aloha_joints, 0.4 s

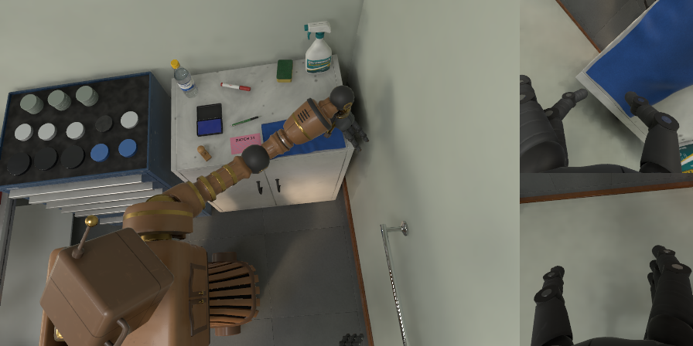R joints 23 0 113 0 -107 -90, 608 -237 25, 47 0 -88, 0 100 0, 126, tips 0 -75 145, 23 74 147, 0 74 147, -23 74 147. L joints 61 32 48 -160 109 114, 666 550 75, 6 -4 -100, -71 71 -7, 56, tips 0 38 145, 23 -102 129, 0 -36 146, -23 -102 129. Torso joints 717. Camera 467 14 1275, -9 32 -94, 99 -8 -12
[1.066, 0.556, 0.831, -2.801, 1.910, 1.986, 0.44, 0.000, 0.038, 0.145, 0.023, -0.102, 0.129, 0.000, -0.036, 0.146, -0.023, -0.102, 0.129, 0.393, 0.002, 1.968, 0.004, -1.874, -1.569, 1.00, 0.000, -0.075, 0.145, 0.023, 0.074, 0.147, 0.000, 0.074, 0.147, -0.023, 0.074, 0.147, 0.717]

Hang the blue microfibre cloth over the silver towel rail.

[0.988, 0.558, 0.854, -2.795, 1.882, 1.959, 0.44, 0.000, 0.038, 0.145, 0.023, -0.102, 0.130, 0.000, -0.036, 0.146, -0.023, -0.102, 0.130, 0.393, 0.001, 1.968, 0.003, -1.873, -1.570, 1.00, 0.000, -0.075, 0.145, 0.023, 0.074, 0.147, 0.000, 0.074, 0.147, -0.023, 0.074, 0.147, 0.717]
